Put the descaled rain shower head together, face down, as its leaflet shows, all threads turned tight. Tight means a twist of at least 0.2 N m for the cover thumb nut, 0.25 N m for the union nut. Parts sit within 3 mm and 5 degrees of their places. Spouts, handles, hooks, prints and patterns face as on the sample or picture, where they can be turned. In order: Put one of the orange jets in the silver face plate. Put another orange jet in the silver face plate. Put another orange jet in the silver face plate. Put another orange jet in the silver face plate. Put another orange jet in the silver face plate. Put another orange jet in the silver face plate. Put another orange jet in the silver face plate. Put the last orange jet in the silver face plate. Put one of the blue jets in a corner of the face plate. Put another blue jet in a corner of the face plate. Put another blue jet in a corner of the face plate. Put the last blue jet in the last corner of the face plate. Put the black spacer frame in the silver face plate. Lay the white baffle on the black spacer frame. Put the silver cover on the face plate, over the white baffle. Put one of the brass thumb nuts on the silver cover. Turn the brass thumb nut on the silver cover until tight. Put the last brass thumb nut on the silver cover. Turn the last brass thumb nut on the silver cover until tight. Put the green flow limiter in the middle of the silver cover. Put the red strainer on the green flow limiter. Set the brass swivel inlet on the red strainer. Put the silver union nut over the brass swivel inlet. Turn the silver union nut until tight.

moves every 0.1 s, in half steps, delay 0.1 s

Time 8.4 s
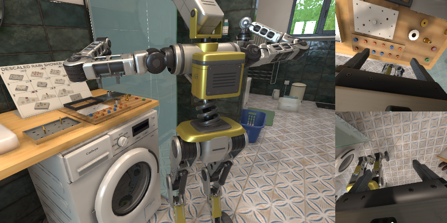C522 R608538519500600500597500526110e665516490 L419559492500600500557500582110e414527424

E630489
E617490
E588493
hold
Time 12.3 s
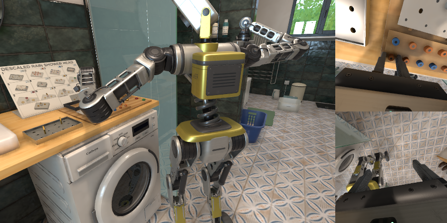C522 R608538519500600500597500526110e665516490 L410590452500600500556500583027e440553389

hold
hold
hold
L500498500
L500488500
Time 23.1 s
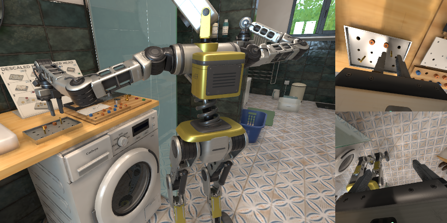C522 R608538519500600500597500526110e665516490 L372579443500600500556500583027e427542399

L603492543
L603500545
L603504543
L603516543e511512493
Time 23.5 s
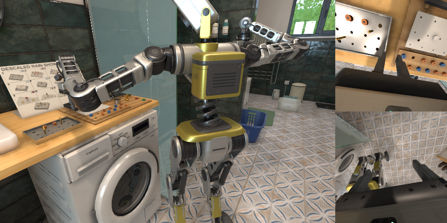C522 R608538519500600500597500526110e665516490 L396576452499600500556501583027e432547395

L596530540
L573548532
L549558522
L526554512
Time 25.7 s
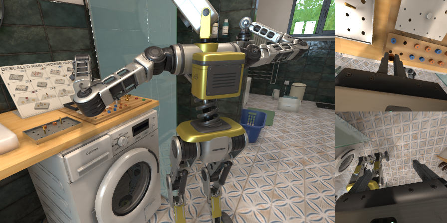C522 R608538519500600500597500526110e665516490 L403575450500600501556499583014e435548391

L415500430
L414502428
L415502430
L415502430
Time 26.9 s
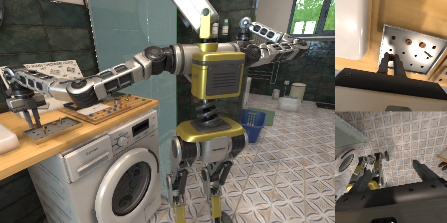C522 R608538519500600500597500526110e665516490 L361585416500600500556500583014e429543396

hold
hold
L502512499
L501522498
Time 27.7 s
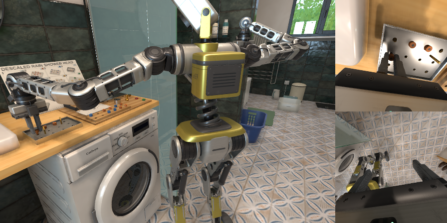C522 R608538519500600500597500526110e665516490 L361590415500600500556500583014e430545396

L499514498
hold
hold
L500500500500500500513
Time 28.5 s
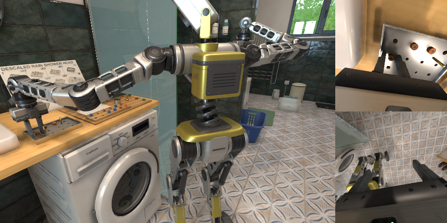C522 R608538519500600500597500526110e665516490 L361593415500600500556500583027e430545396

L500484500
L503468503
L512446515
L524432529
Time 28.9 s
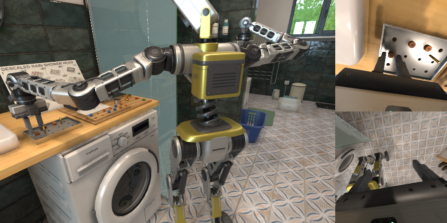C522 R608538519500600500597500526110e665516490 L361588416500600500556500583027e430545396

L545440550
L560458569e510508491
L569478579e511512493
L572492582
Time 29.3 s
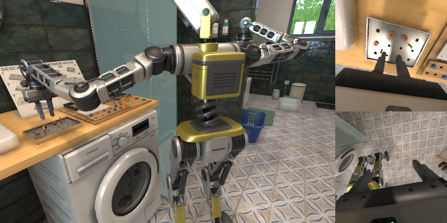C522 R608538519500600500597500526110e665516490 L373576430499600500556501583027e431545394

L574498583
L575502585
L573502586e492496508
L573502586e486480508
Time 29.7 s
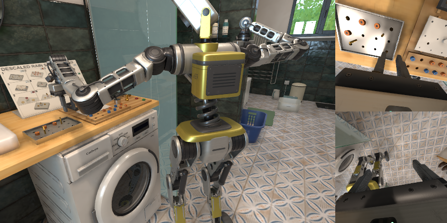C522 R608538519500600500597500526110e665516490 L387576445499600500556501583027e432548395

L574502583e481482515
L572506584e476484525
L571516584
L570528581
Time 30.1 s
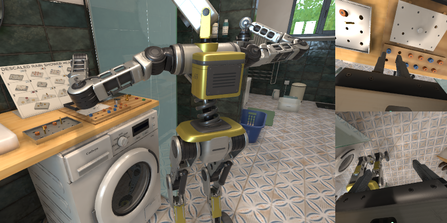C522 R608538519500600500597500526110e665516490 L402577463499600500556501583027e428545398

L554546562
L536558540
L516554521
L504538507
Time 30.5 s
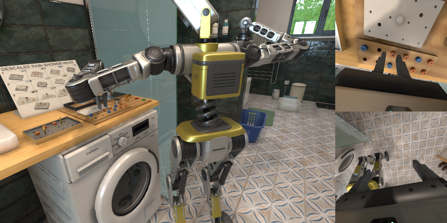C522 R608538519500600500597500526110e665516490 L412587474500600500556501583027e424542404

L501520502
hold
L500502500
hold
L500500500500500500473
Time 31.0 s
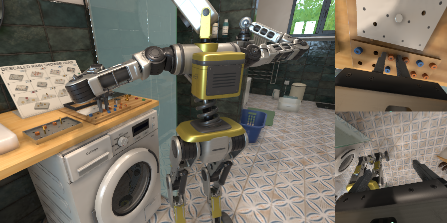C522 R608538519500600500597500526110e665516490 L412590475500600500556500583027e424542404

hold
hold
hold
L500498500
L500486500
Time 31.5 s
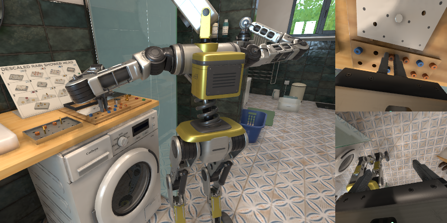C522 R608538519500600500597500526110e665516490 L412590475500600500556500583014e424542404

L498470499
L489450489
L476438473
L458444451
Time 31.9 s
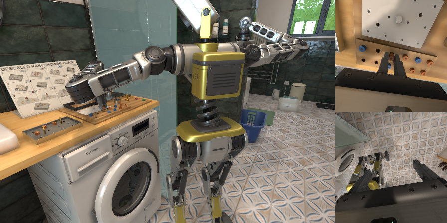C522 R608538519500600500597500526110e665516490 L411584474500600500556500583014e424542404

L441460435
L432480425
L429492422
L427500422
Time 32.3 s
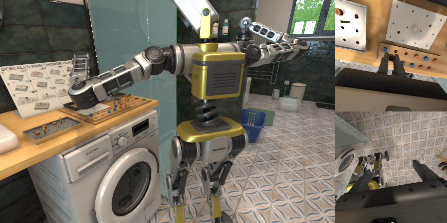C522 R608538519500600500597500526110e665516490 L400575461500600501556499583014e428546400

L427502422
L427502420e508494485
L429502420e505486486
L427506422e500484492
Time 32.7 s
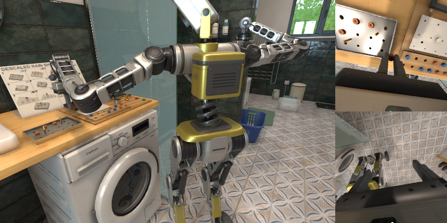C522 R608538519500600500597500526110e665516490 L385575445501600501556499583014e431547396

L428514424e497486497
L436530432e496490499
L450542445e498494499
L469544469
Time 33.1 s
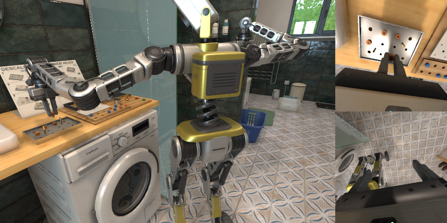C522 R608538519500600500597500526110e665516490 L369579428501600501556499583014e430544395

L486536487
L497520497
hold
hold
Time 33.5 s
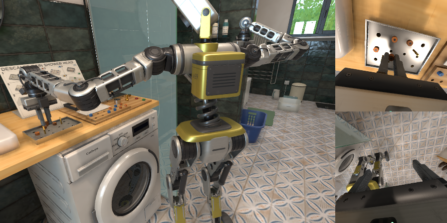C522 R608538519500600500597500526110e665516490 L367585425500600500556500583014e431545395

L500512500
L502522499
L501528498500498500500
L502526499
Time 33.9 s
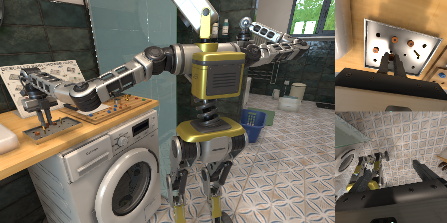C522 R608538519500600500597500526110e665516490 L367588425500600500556500583014e431546394

L500522500
L500518500
hold
hold
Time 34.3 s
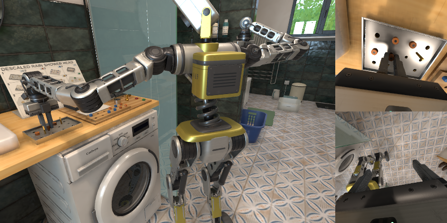C522 R608538519500600500597500526110e665516490 L367590424499600500556501583014e432546394

hold
L500512500
L500506500
L500500500
L498494501
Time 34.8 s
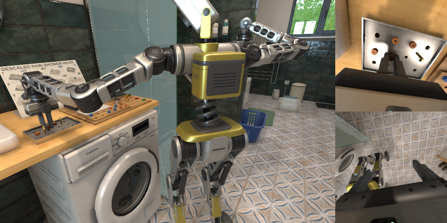C522 R608538519500600500597500526110e665516490 L367590424500600500556500583014e432547394

L498492501
hold
hold
hold
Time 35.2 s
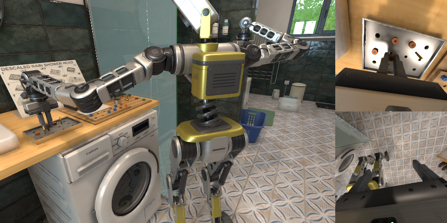C522 R608538519500600500597500526110e665516490 L367589424500600500556500583014e431546395

L500506500
L502512501
L502516499
L500516500
hold
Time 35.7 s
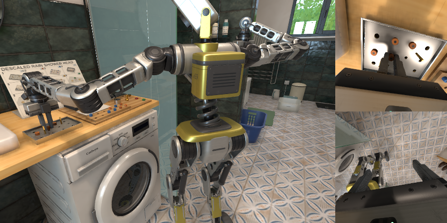C522 R608538519500600500597500526110e665516490 L367591425499600500556500583014e432547394

L501516498
hold
hold
L502498499500500500513
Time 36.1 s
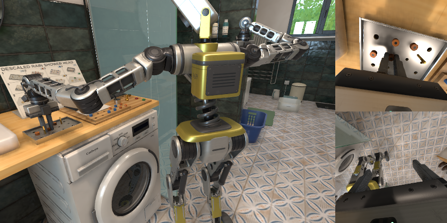C522 R608538519500600500597500526110e665516490 L367593425499600500556500583014e432547394

hold
hold
hold
L500498500
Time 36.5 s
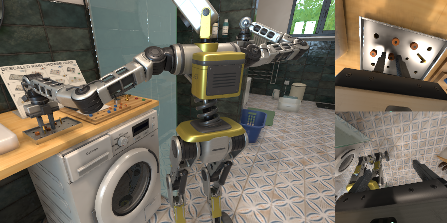C522 R608538519500600500597500526110e665516490 L367593424500600500556500583027e432547394

L500486500
L501470504
L510446514
L524432527
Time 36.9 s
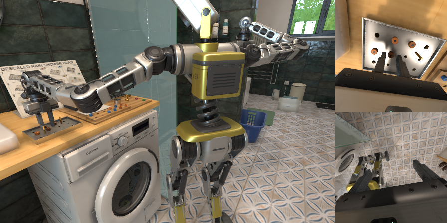C522 R608538519500600500597500526110e665516490 L367588425500600500556500583027e432547394

L544438548e498492499
L560456567e498498501
L567478579e497504505
L570492583
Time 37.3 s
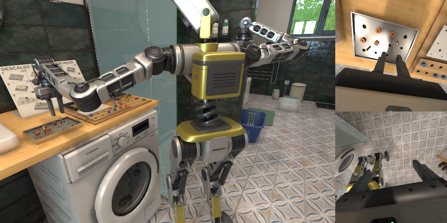C522 R608538519500600500597500526110e665516490 L379576439499600500556501583027e431546394

L572498584
L572500584
L572502584
L572502584
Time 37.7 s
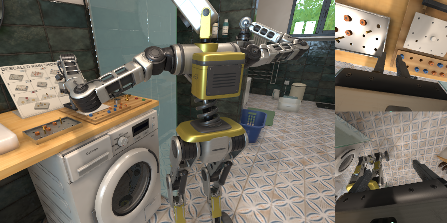C522 R608538519500600500597500526110e665516490 L394576456499600500556501583027e429547398

L572502584e473478530
L572504584
L572516582
L567528579
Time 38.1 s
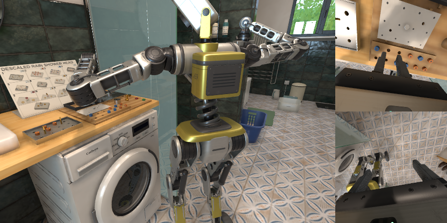C522 R608538519500600500597500526110e665516490 L410577473499600500556501583027e423541405

L550546561
L534558541
L516552521
L506538509
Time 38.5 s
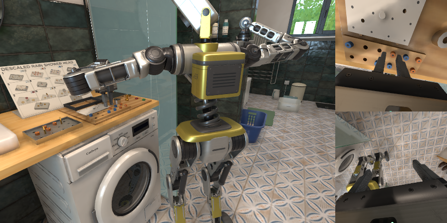C522 R608538519500600500597500526110e665516490 L418587483499600500556501583027e419536411

L501520502
hold
hold
hold
L500500500500500500473
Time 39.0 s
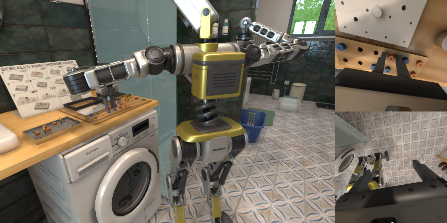C522 R608538519500600500597500526110e665516490 L418590483500600500556500583027e419536411

hold
hold
hold
L500492500
L500480500
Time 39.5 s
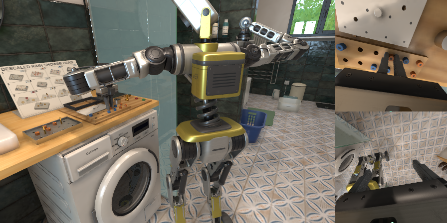C522 R608538519500600500597500526110e665516490 L418590483500600500556500583014e419536411

L494462493
L485442481
L468440465e512514482
L450454445
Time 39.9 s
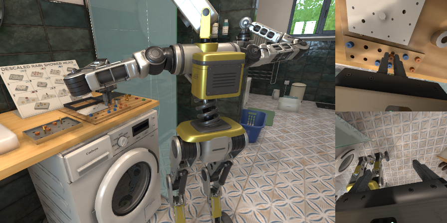C522 R608538519500600500597500526110e665516490 L415580480499600501556500583014e421539408

L435472429
L430486424
L429496422
L429500422498500501500
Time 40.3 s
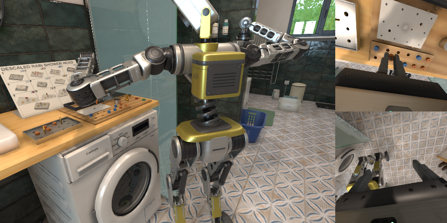C522 R608538519500600500597500526110e665516490 L404575468500600501556499583014e425544403

L427500422e517504477
L427502422e511496480
L428506424
L428510424
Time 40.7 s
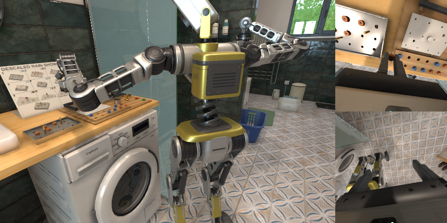C522 R608538519500600500597500526110e665516490 L389575451501600500556499583014e429547398

L433522429
L444536439
L460544459
L480540480
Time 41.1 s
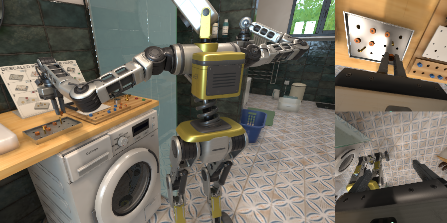C522 R608538519500600500597500526110e665516490 L374580435501600500556499583014e431547396

L493526496
L498512499
hold
hold
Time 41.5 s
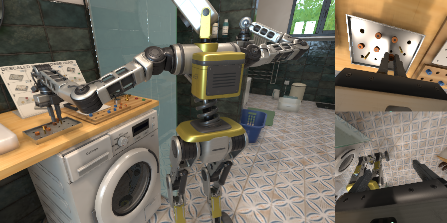C522 R608538519500600500597500526110e665516490 L373585434500600500556500583014e431548395

hold
L500512500
L500522500
L500528500
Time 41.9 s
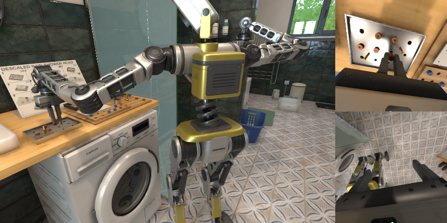C522 R608538519500600500597500526110e665516490 L373587434500600500556500583014e431548395

L501526502
L500522500e503500497
L500518500e501498498
hold
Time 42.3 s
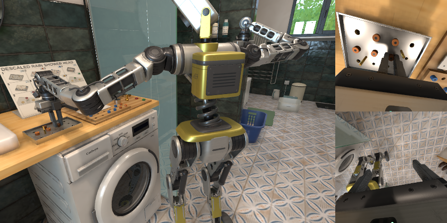C522 R608538519500600500597500526110e665516490 L373592434500600500556500583014e432549395

L500504500
hold
hold
L500502500500500500513
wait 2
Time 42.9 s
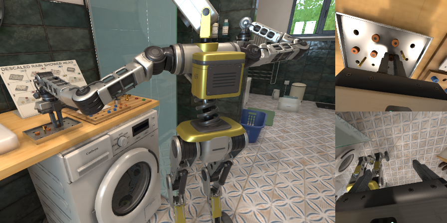C522 R608538519500600500597500526110e665516490 L373593434500600500556500583028e433549395

hold
L500490500
L500476500
L506456507
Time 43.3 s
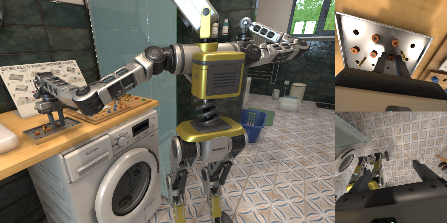C522 R608538519500600500597500526110e665516490 L373592434500600500556500583027e432549395

L519436518
L540434535
L562448552
L576468564e499502502
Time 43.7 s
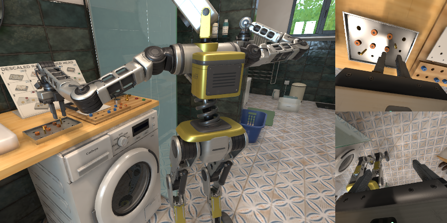C522 R608538519500600500597500526110e665516490 L379579439499600500556500583027e431548395

L581486571e497500503
L584496573e492486502
L584500573e489484505
L584502573e483486515
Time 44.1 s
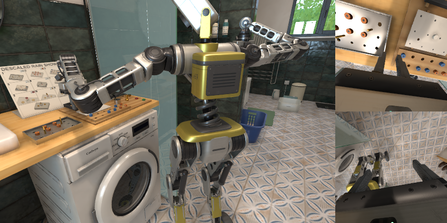C522 R608538519500600500597500526110e665516490 L394576452499600500556501583027e431547396

L584502575e478488525
L584502575e472480533
L584502575
L584508574
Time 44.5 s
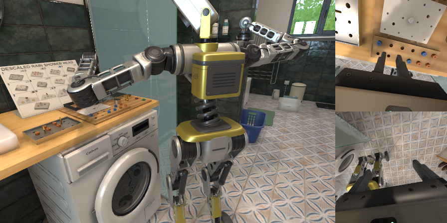C522 R608538519500600500597500526110e665516490 L411576467499600500556501583027e426543400

L583520575
L571536562
L551552544
L530556525
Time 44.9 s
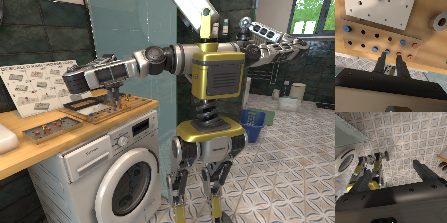C522 R608538519500600500597500526110e665516490 L429581483499600499556501583027e417532413

L513548511
L503530503
hold
L500504500
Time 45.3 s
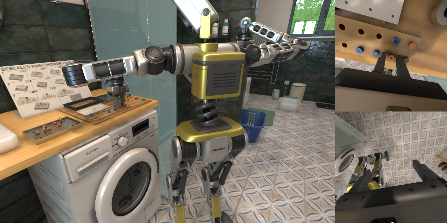C522 R608538519500600500597500526110e665516490 L432590485500600500556501583027e416530415

hold
L500500500
L500500500500500500473
hold
